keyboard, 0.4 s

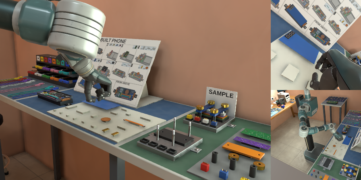R -137 282 913, 0 100 0, 66 0 75, 3, tips 18 33 106, 18 60 108, 7 43 74, -10 40 66, -22 39 60. Base. Camera 332, 0 25 97, 100 -1 0

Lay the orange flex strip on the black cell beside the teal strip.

> d88 f4 s68
